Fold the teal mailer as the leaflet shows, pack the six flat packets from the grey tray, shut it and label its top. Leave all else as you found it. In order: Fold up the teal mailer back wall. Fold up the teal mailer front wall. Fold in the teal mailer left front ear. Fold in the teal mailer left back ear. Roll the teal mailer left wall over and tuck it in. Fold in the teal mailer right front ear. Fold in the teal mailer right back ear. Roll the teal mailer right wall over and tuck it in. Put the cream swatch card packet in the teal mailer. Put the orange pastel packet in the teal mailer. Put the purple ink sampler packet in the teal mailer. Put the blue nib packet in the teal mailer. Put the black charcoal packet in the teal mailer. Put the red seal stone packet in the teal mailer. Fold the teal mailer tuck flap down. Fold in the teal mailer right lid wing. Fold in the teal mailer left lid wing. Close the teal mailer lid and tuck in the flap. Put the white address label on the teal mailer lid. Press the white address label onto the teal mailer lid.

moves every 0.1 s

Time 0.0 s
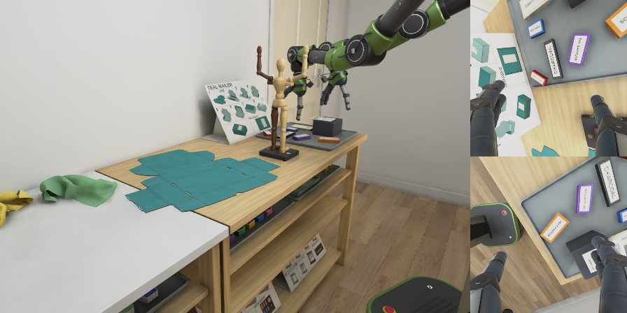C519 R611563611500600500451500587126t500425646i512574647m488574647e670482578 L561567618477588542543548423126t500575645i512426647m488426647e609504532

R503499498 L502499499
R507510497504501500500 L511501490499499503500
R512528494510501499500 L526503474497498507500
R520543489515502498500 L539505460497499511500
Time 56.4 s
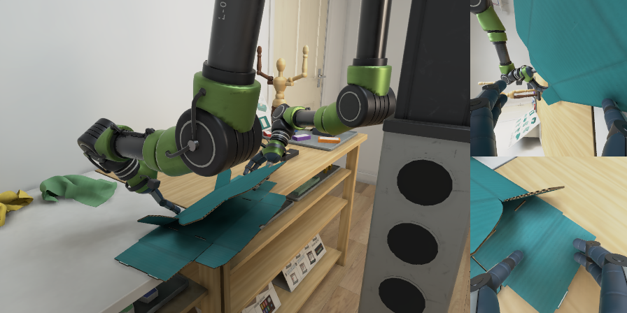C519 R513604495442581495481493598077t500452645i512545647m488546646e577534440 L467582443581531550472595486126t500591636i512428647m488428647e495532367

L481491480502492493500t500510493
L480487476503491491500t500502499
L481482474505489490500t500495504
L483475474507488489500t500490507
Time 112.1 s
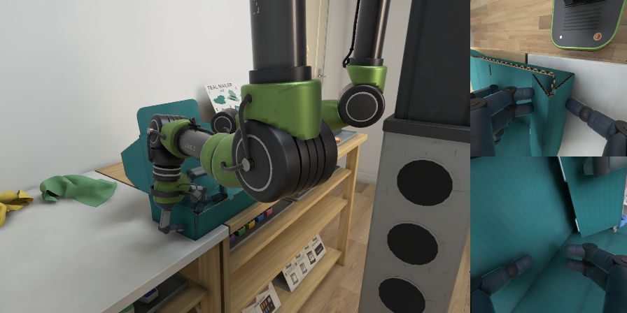C519 R472603457439574472433433468042t500470630i512529631m488529631e575534445 L472600424529588538446548431040t500531630i512473631m488473630e515533346

L498507497i500502499m500499500
L497500496502500498500i500502500
L497495497507501494500t500499500
L500494500507500494500i500503500
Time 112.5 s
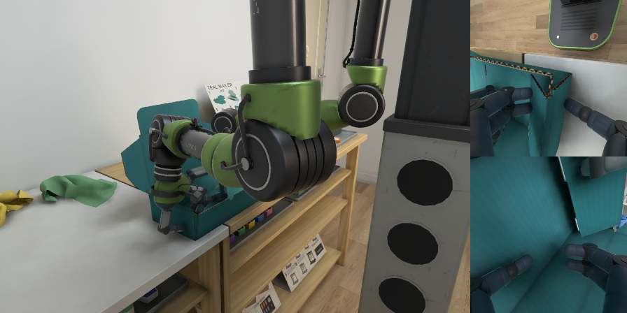C519 R472603457439574472433433468042t500470629i512529631m488529631e575534445 L472601423529589537446546430042t500530630i512471631m488471630e516533346

L502497503504500497500m500501500
L503504504497500502500
L503511504493500506500
L502511503493500506500m500499501
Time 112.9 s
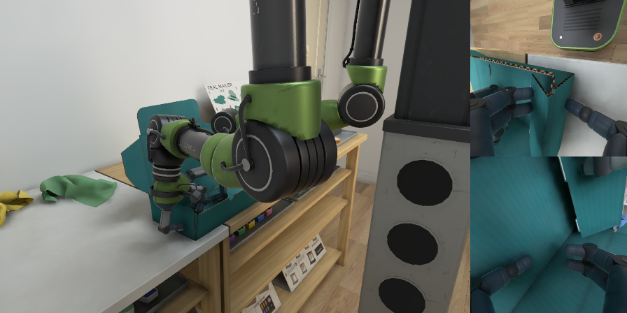C519 R472603457439574472433433468042t500470630i512529631m488529631e575534445 L472601424528589537446546430041t500530629i512473630m488472630e515533346

L501508501i500501499
L500505500498500501500i500501500
hold
L500504501
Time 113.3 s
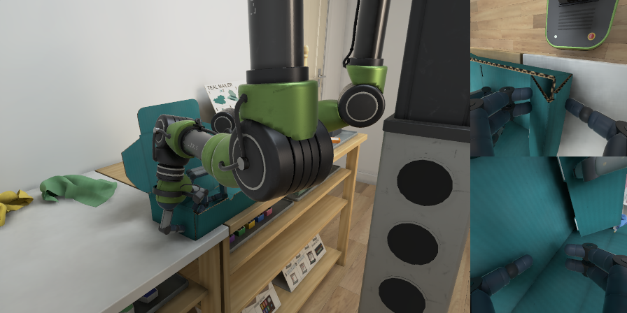C519 R472603457439574472433433468042t500470629i512529631m488529631e575534445 L473602424526591533444542428042t500530629i512471630m488470631e514533347

hold
Lt500499501
Lm500501500
L500503501
L500503500
L500502500
Li500503501
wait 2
L499504498t500493498i500505499m500505499
L498505496t500487495i500509497m500509497
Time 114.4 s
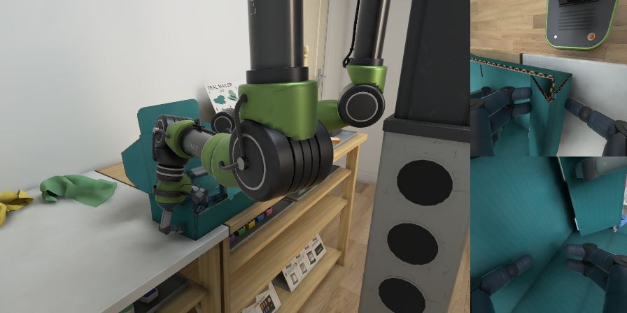C519 R472603457439574472433433468042t500470629i512529631m488529631e575534445 L472602423526591533444542428043t500530630i512471631m488470631e515533347

L497506494t500483492i500513495m500513495
L497506493500500499500t500486493
L496506492i500515494m500515494
L496507491500500499500t500490496i500516494
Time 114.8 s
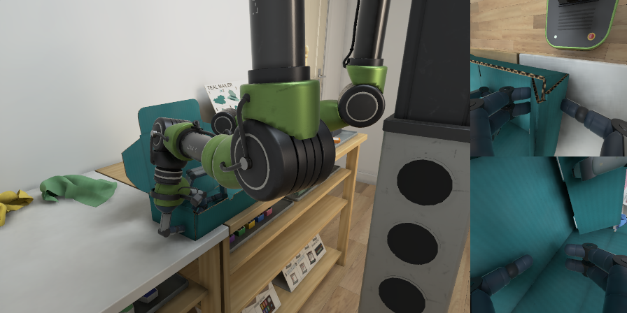C519 R472603457439574472433433468042t500470629i512529631m488529631e575534445 L472603423526590534444543429036t500523627i512470631m488470631e515533346

L495507489500500500500m500516494
L495508488500500500500t500490495i500515495m500515495
Rt500480505
Lt500492496
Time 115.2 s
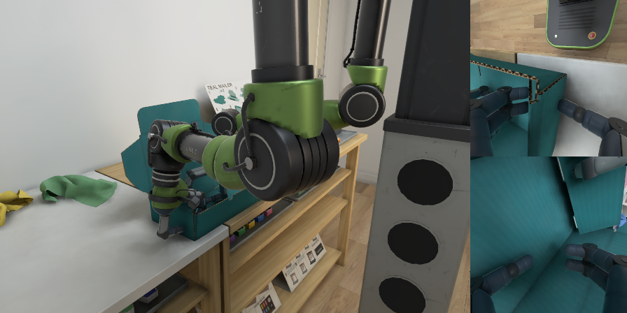C519 R472603457439574472433432468041t500471629i512529631m488529631e575534445 L471604422527590535445544430035t500519625i512467631m488467631e516533346

Rt500479505
Lm500518494
Lt500495497
Rt500478505
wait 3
L498504492
Rt500477505 L498501492
Li500518494
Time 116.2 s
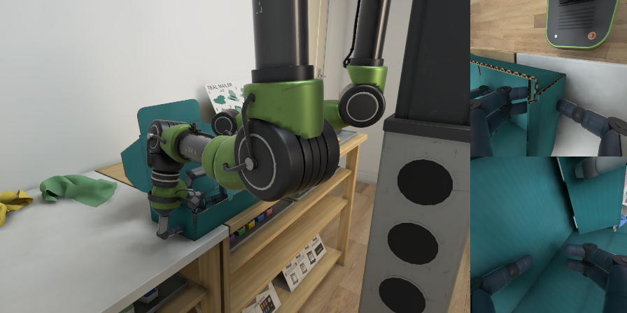C519 R472603457439574472433432469041t500471630i512529631m488529631e575534445 L471604421527590535445544429034t500518625i512467631m488467631e516533346

Rt500477504
hold
Rt500476504 L499502493
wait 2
L499499493
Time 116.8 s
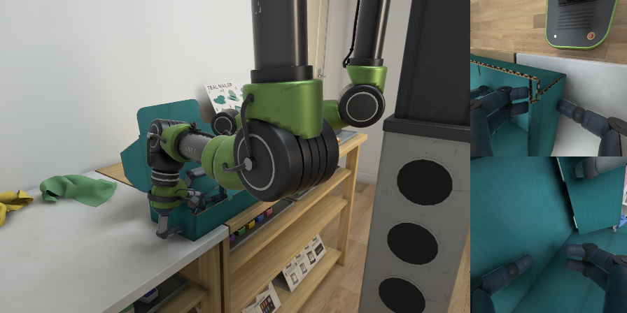C519 R472603457439574472433432469041t500471629i512529631m488529631e575534445 L471603421526590535445544429034t500518625i512467632m488467631e516533346

Rt500476504 L499497493
L499497493
hold
Rt500475504 L498500494
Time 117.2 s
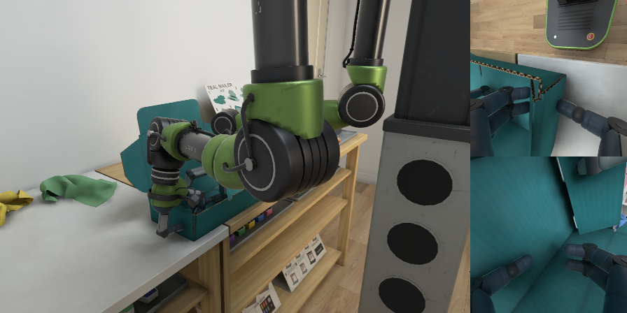C519 R472603457439574472433432469042t500471629i512529631m488529631e575534445 L471602421526590534444543429031t500518625i512469632m488469632e516532345

hold
hold
L498498494
L498495494
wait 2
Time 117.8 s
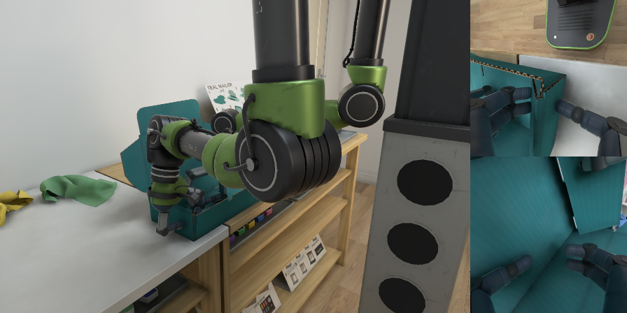C519 R472603457439574472433432469042t500470629i512529631m488529631e575534445 L471601420526590534444543429028t500516624i512472631m488471631e517532345

Lt500497499i500513495m500513495
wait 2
L500497503t500499500i500512495m500512495
L502496508i500511495m500511495
Rt500475504 L502500509t500500501i500509496m500509496
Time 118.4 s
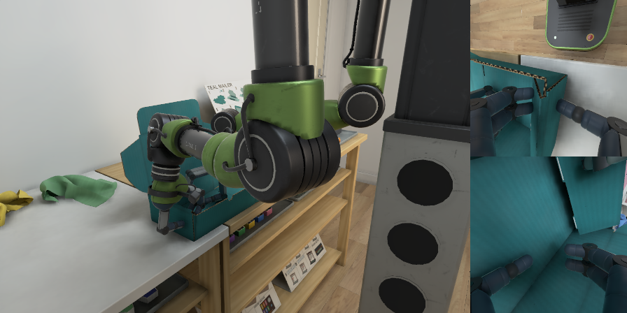C519 R472603457439574472433433468042t500470629i512529631m488529631e575534445 L471600421527590534444543429027t500519625i512475630m488475630e516532345

L501507507t500494499i500508498m500508498
L500508504t500494498i500506499m500506499
L498507503
Rt500477504 L498501503t500495500i500508498m500508498
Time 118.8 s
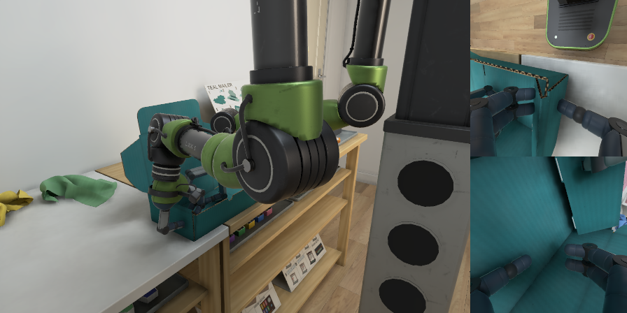C519 R471603457439574472433433468044t500468629i512529631m488529631e575534445 L471600421526590534445543429026t500519625i512476630m488475630e516532346

Rt500478504 L499497503t500496500
L501496506
L502498508t500496499i500506498m500507498
Rt500478504 L502504508t500496499i500504498m500505498
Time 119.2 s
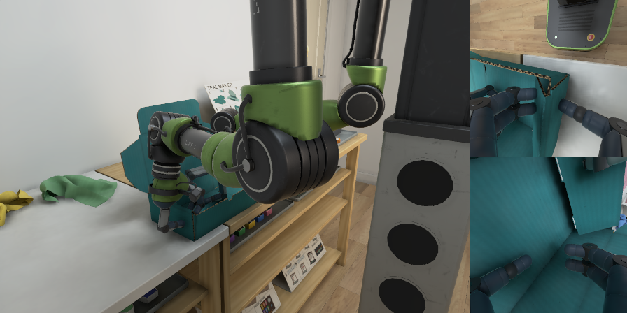C519 R471603457439574472433433468044t500469629i512529631m488529631e575534445 L471599421527590534445543429026t500521627i512478630m488477630e516533346

Rt500479504 L501509506t500496499i500503499m500503499
L499510504t500497499i500502499m500502499
L498508502t500497500i500503499m500503499
L498502502t500497501i500504499m500504499
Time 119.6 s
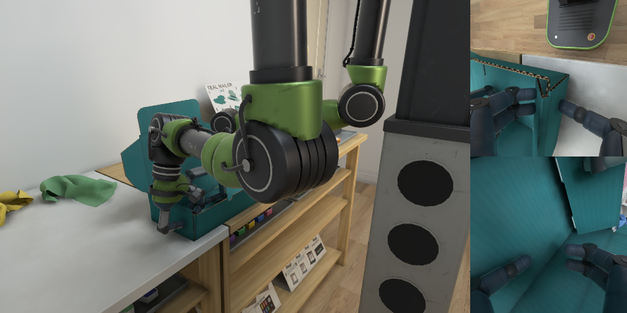C519 R471603457439574472433433468044t500469629i512529631m488529631e575534445 L471600421526590535445543429026t500520625i512477629m488477630e516532346

Rt500480505 L499497502t500496501i500506499m500506499
L501496505t500496500
L502498507
L502504507t500496499i500503499m500504499
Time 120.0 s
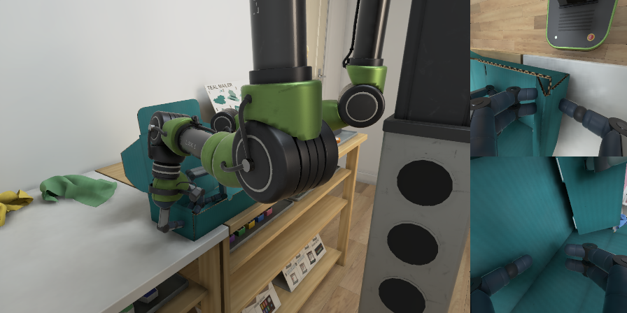C519 R472603457439574472433433468043t500470630i512529631m488529631e575534445 L471599421527590534445543429026t500521627i512478630m488478630e516533346

L502509506t500497499i500501499m500502499
Rt500480505 L501510505m500501499
L500509504t500498501
Lt500498501i500503500m500503500
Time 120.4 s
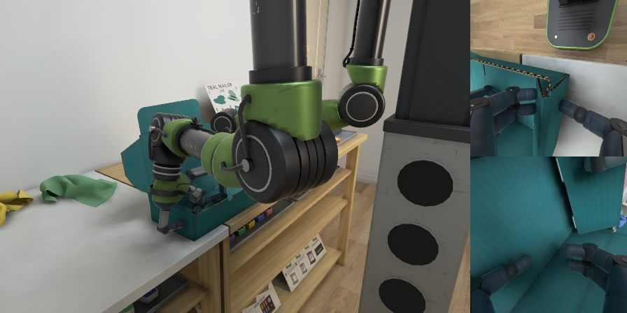C519 R472603457439574472433433468043t500469630i512529631m488529631e575534445 L471600422526590534445543429027t500521626i512477629m488477629e516533346

Lt500496500i500504499m500505499
Lt500495500i500505499
hold
hold
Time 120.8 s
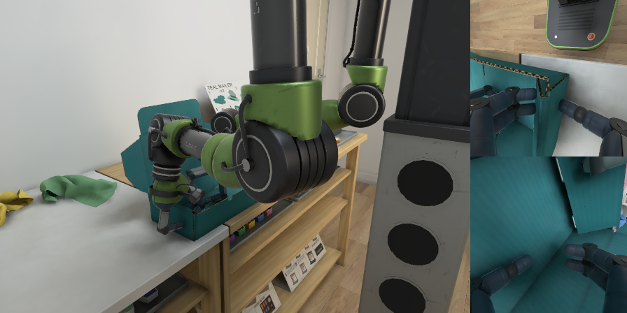C519 R472603457439574472433433468043t500470630i512529631m488529631e575534445 L471601422526590534445543429026t500520626i512477629m488477630e516533346

hold
L501499504
L501495504
L501499504
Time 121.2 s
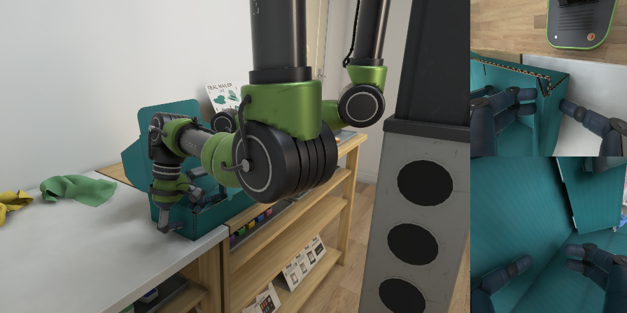C519 R472603457439574472433433468042t500470630i512529631m488529631e575534445 L471600422526590534445543429027t500522627i512478630m488478630e516533346

Rt500480505 L501505504
L500507502t500496498i500502499m500503499
L499505501t500497499m500502499
L499500501
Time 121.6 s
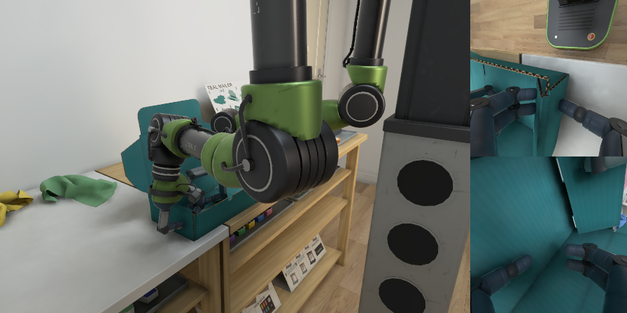C519 R472603457439574472433433468042t500470630i512529631m488529631e575534445 L471600421526590534445543429026t500521626i512478629m488477630e516533346

L499495502
L501494504
L503496506
L503502506t500495498m500503499
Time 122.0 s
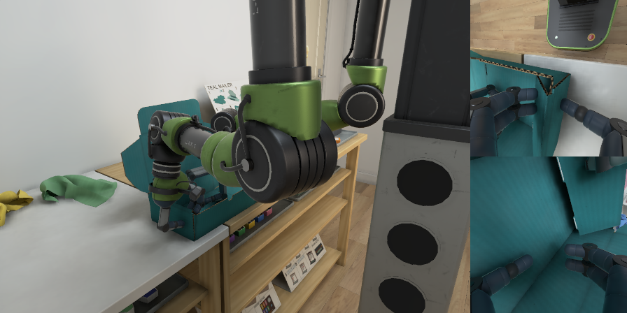C519 R472603457439574472433433468042t500470630i512529631m488529631e575534445 L472599422527590534445543429028t500524628i512478629m488478630e516533346

Rt500480504 L502508505i500502500m500502500
L499509502
L498506500
L498500500m500502500
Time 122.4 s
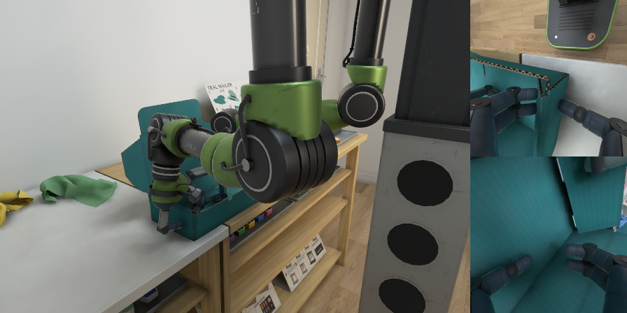C519 R472603457439574472433433468042t500470630i512529631m488529631e575534445 L471600421527590534445543429025t500520626i512479629m488478630e516533346

L499495501t500497500
L501494504
L503496506t500498500m500502500
L503502506i500501500m500501500
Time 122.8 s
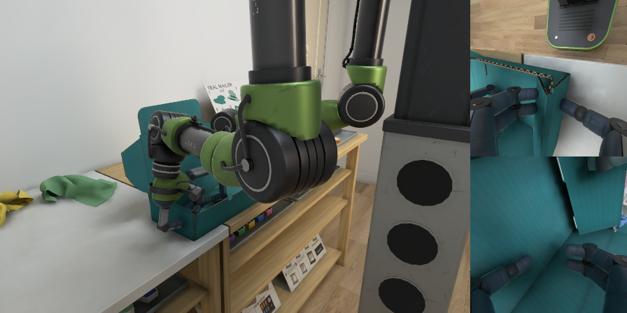C519 R472603457439574472433433468042t500470629i512529631m488529631e575534445 L471599422527590534445543429027t500523628i512479630m488479630e516533346

L502508505t500497499i500499500m500499500
L501509504
L501507503
Lt500496500i500502500m500502500
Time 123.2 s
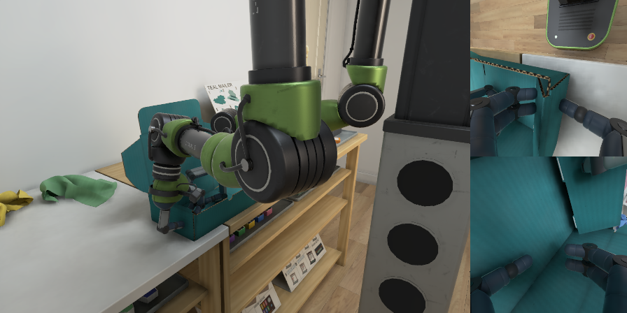C519 R472603457439574472433433468042t500470629i512529631m488529631e575534445 L471600422526590534445543429027t500521626i512477630m488477630e515533346

Lt500495499i500504499m500504499
L501504503
hold
Rt500480505 Lt500497500i500502499
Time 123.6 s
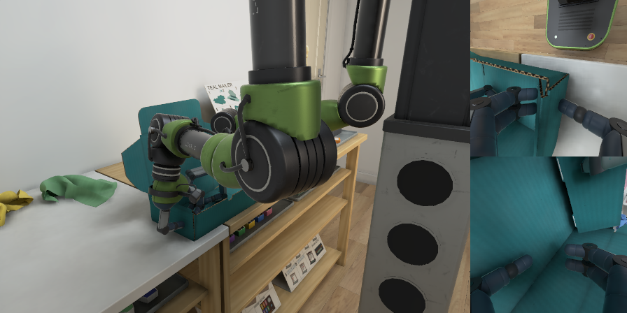C519 R472603457439574472433433468042t500470629i512529631m488529631e575534445 L471601422526590534445543429025t500520626i512479630m488478630e516533346

Lm500502500
L500503503t500498501i500501500
L497502502500502499500m500501500
L496504502
L497509502t500499501
L497511501t500500501
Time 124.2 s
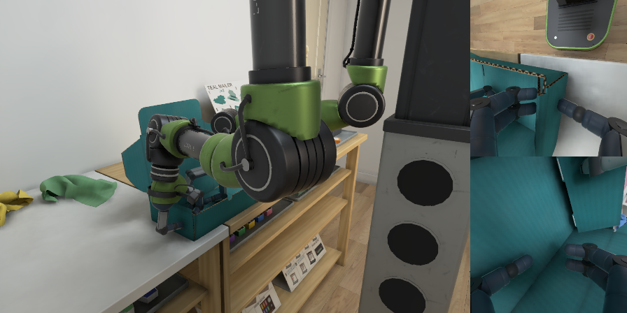C519 R472603457439574472433433468042t500470629i512529631m488529631e575534445 L471601422527590534444544430025t500520626i512478630m488478630e515533347

L497511500
L497506499i500501500m500501500
L497500498t500501501i500502500m500502500
L499496500t500500501i500503499m500503499
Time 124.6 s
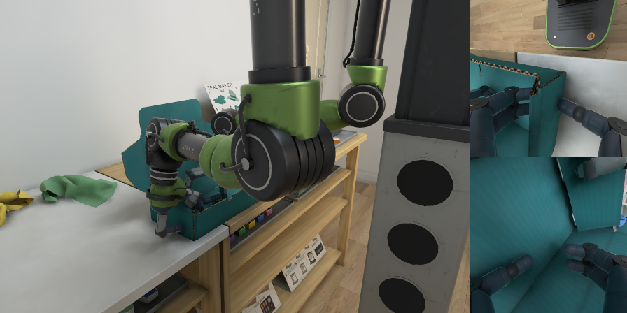C519 R472603457439574472433433468042t500470629i512529631m488529631e575534445 L470603422528590534444544430028t500520627i512476631m488476631e515533347

L501497503i500504499m500504499
L502501504
L501507503t500498500i500504499
L500509501
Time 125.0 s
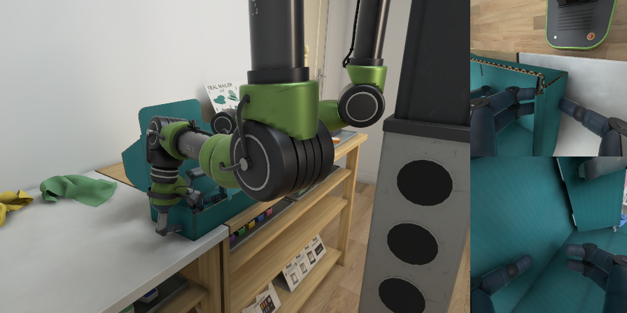C519 R472603457439574472433433468042t500470629i512529631m488529631e575534445 L470602422527590534444543430027t500521628i512477630m488477631e515533347

L498508498500500500500t500499500
L497503498i500502500m500502500
L498497498t500501501m500501500
L499495500i500501500
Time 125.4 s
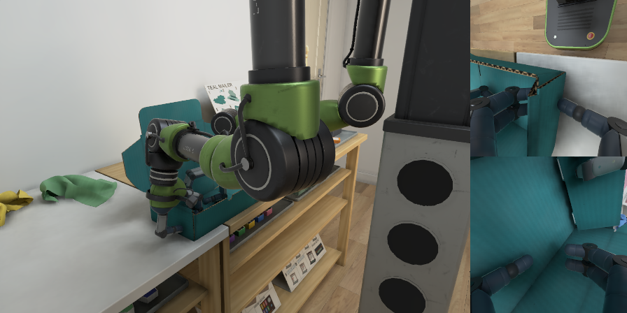C519 R472603457439574472433433468042t500470629i512529631m488529631e575534445 L470603422527590534444544430027t500520628i512477631m488477631e515533347

Rt500479505 L501496502i500502499
L502501503t500501500
L502507503i500502499
L501509502
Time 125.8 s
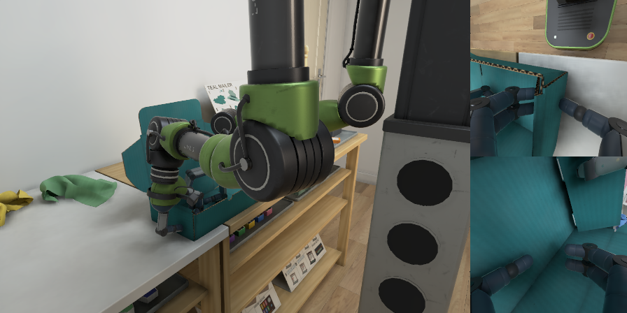C519 R472603457439574472433433468042t500470629i512529631m488529631e575534445 L470602422527590534444543430028t500522628i512477630m488477631e515533347

L500508500t500498500i500502500
L499505500t500497499i500503499m500503499
Lt500496499
Rt500478505 Lt500498499
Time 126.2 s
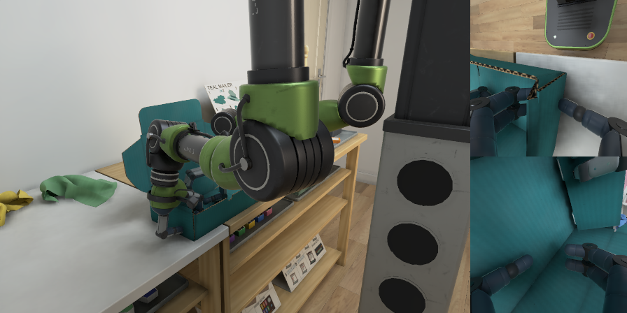C519 R472603457439574472433433468042t500470629i512529631m488529631e575534445 L470604422527590534444544430027t500521628i512477630m488477630e515533347

Lt500499500
hold
Rt500478504
Lt500498500
L499501498t500495499i500505499m500506499
L499501496t500493497i500507498m500507498
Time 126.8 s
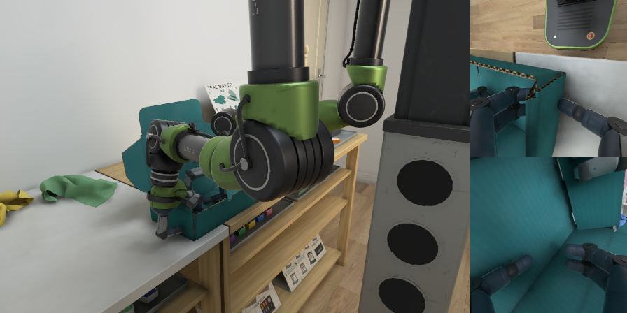C519 R472603457439574472433433468042t500470629i512529631m488529631e575534445 L470604422527590534444544430026t500520628i512477630m488477630e515533347

L498501495
L497501495t500493497i500508497m500508497
L497501494i500509497m500509497
L497502494t500496499
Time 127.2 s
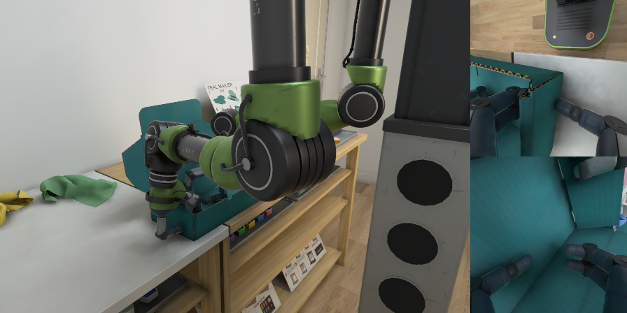C519 R472603457439574472433433468042t500470629i512529631m488529631e575534445 L470604421527590534444544430021t500515626i512477631m488478631e515533347

L498502496
Lt500499500i500510496m500510496
L498501496
L497501495
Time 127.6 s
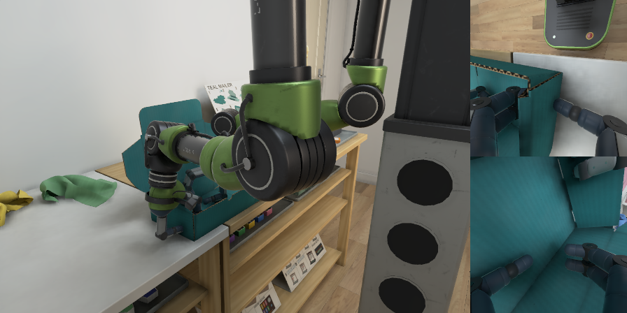C519 R472603457439574472433432468042t500470629i512529631m488529631e575534445 L469604421527590534443543430020t500515626i512478631m488478631e516533347

hold
L498501496m500510495
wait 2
L498499497t500495497i500513493m500513493
L498497497i500514493m500514493
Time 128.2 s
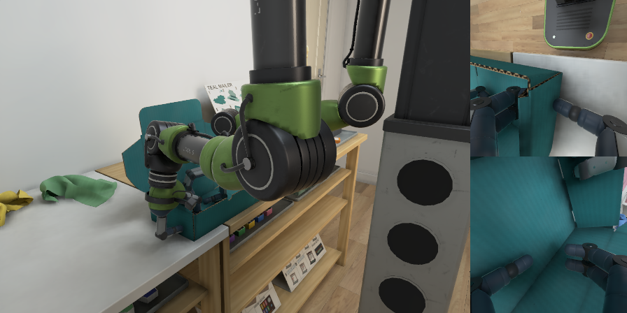C519 R472603457439574472433432468042t500470629i512529631m488529631e575534445 L469604421527590534443543430019t500514626i512478631m488478631e516533347

L498496496t500495497
L498494496
L498493495
L498493495
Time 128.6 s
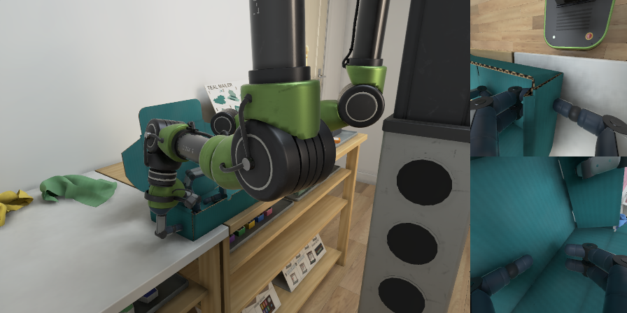C519 R471603457439574472433433469042t500470629i512529631m488529631e575534445 L469603421527590533443543430017t500514626i512480631m488480631e516533347

Rt500477505
Lt500496498
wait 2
L499501498503500498500t500499500i500509495m500509494
Rt500477504 L500505499505500496500t500501501i500507496m500508495
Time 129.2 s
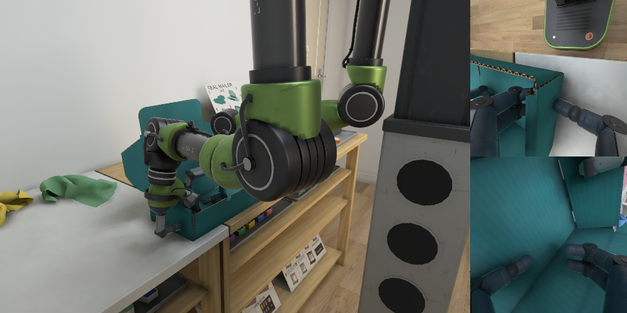C519 R471603457439574472433432469042t500470629i512529631m488529631e575534445 L469603420527590533443543430016t500513626i512480631m488480631e516533346

L501509500507500494500t500502502
L501513500508500493500t500502502i500506496m500507495
L501516499t500502502m500506496
L501516499i500504499m500505498
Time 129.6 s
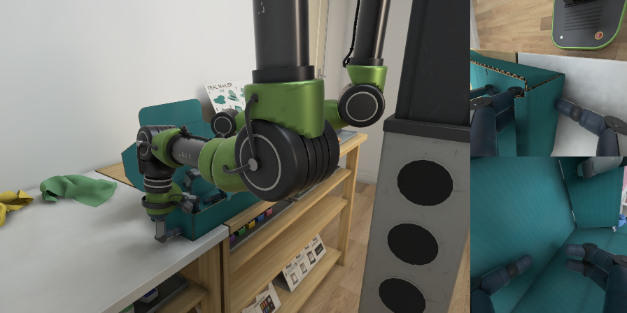C519 R471603457439574472433432468042t500470629i512529631m488529631e575534445 L470604421532586540446552434019t500516627i512480629m488480629e517532347

L501515499m500505499
L500513498501500499500t500500501
L499510497
L498508496t500500501
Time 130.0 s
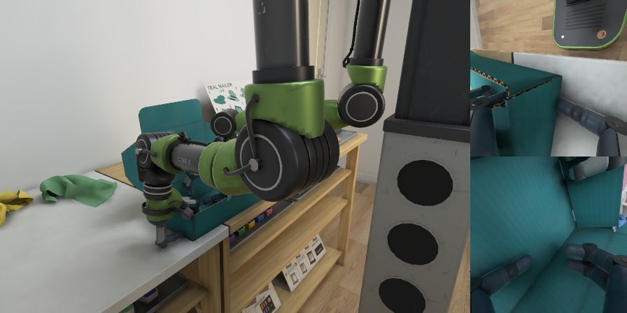C519 R471603457439574472433432468042t500470629i512529631m488529631e575534445 L470607421533584542447554435022t500517627i512478630m488478629e517533347

L500507498t500502502
L502506501t500500499i500506499m500506500
L501506499
L499506497m500506499
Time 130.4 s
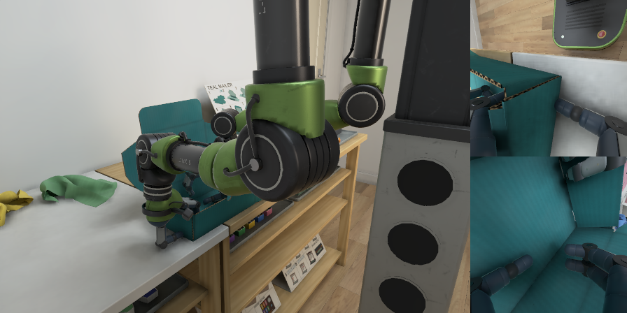C519 R471603457439574472433432468042t500470629i512529631m488529631e575534445 L470608421533584542447554435022t500516626i512477630m488477631e517533347

L500505498
L502505501t500501502i500506498
L502505500
L500504499m500506498
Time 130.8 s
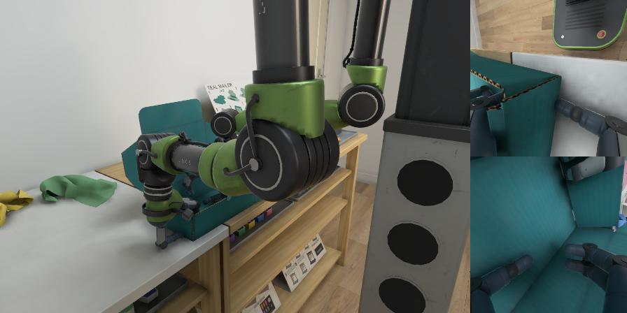C519 R471603457439574472433432468042t500470629i512529631m488529631e575534445 L470608421533584542447554435021t500516626i512478630m488478630e517533347

L500505498
hold
hold
L500505499497500501500
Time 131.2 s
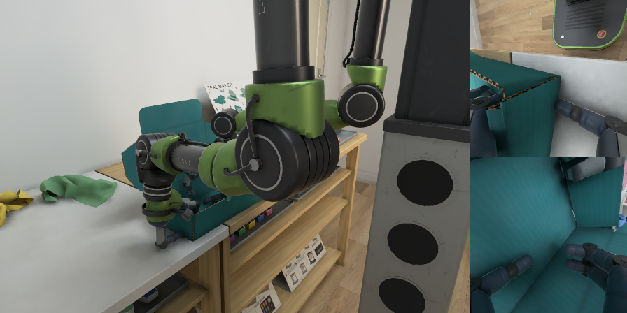C519 R471603457438574472434432468042t500470629i512529631m488529631e575534445 L470608421533584542447554435021t500515626i512478630m488478630e517533347

L500506499494500504500
L500507498492500505500
L500509498493500505500
L500510498495500503500
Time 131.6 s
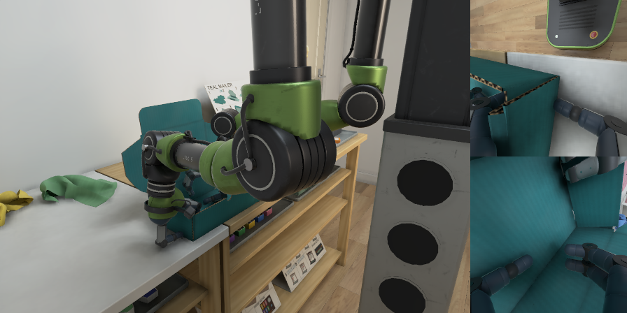C519 R471603457439574472433432468042t500470629i512529631m488529631e575534445 L469608421529589536444546431019t500514625i512478630m488478630e516533347

L500511498t500503503m500506498
L500511498t500503502m500505499
L500512499
hold
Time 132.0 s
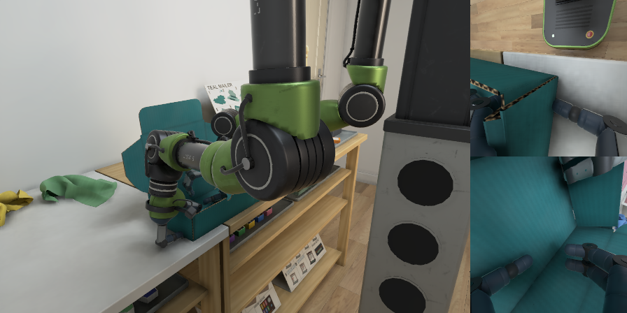C519 R471603457438574472434432468042t500470629i512529631m488529631e575534445 L469609420527590534443543430018t500513624i512478630m488478630e515533347

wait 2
L500512499t500504504i500504499
L500513498t500505504m500504499
L499514496500500499500
L498513495
L500513498
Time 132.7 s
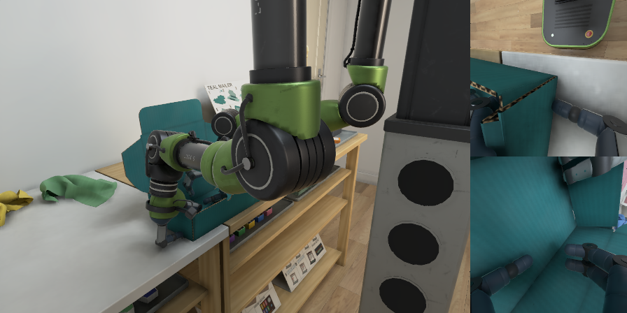C519 R471603457438573472434432468042t500470629i512529631m488529631e575534445 L469609420526590534443543430018t500512623i512478630m488478630e515533347

L503513501i500504499m500504499
L501513498t500506505
L499513496
L500513498i500503500
